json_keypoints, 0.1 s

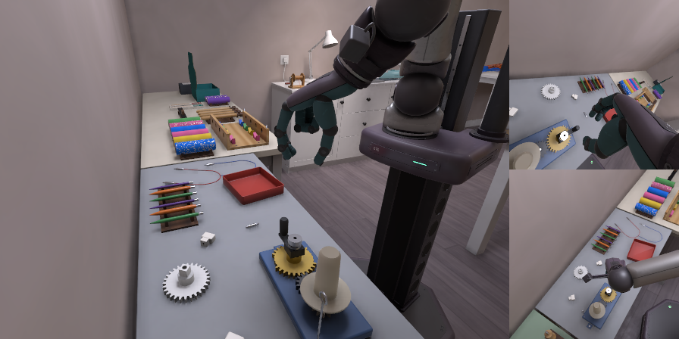R 541 61 256, 0 -1 -100, 31 -95 0, 37, tips 15 21 124, 24 73 125, 6 73 125, -10 40 67, -22 39 59. Camera 858 360 435, -53 -73 -43, -81 59 -1
{"arm": {"points": [540.9, 61.7, 376.2, 531.9, 88.3, 256.1, 549.9, 33.9, 256.4], "thumb": [15.0, 20.8, 124.0], "index": [23.5, 72.9, 125.4], "middle": [5.9, 73.3, 124.9], "ring": [-10.0, 40.1, 66.6], "little": [-21.7, 39.2, 59.3]}}

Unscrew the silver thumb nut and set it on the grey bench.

{"arm": {"points": [541.0, 61.7, 370.5, 532.0, 88.5, 250.4, 550.1, 33.7, 250.7], "thumb": [15.1, 20.6, 124.1], "index": [23.5, 73.1, 125.4], "middle": [5.9, 73.5, 124.9], "ring": [-10.1, 40.5, 65.8], "little": [-21.5, 39.2, 59.1]}}
